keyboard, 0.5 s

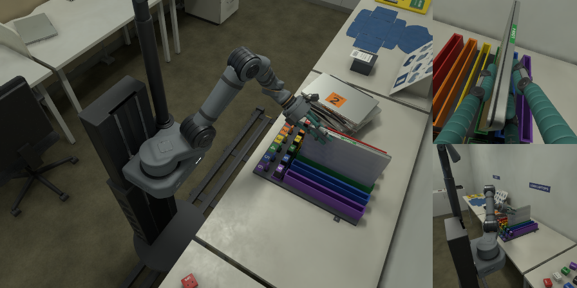R 441 957 763, 74 47 -48, 7 -76 -64, 31. Base. Camera 1192, 0 79 61, 100 0 0

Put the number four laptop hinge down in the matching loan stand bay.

> d7 f30 s4 i2 j4 x31
